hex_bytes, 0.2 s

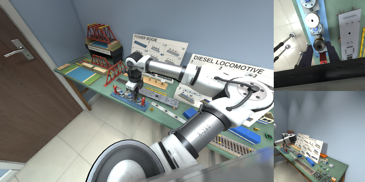R -10 430 372, 0 100 0, 49 0 87, 37. Base. Camera 514, 0 73 68, 100 0 0

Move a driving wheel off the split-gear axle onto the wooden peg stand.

8067FE81E8028017E6AA7800800800
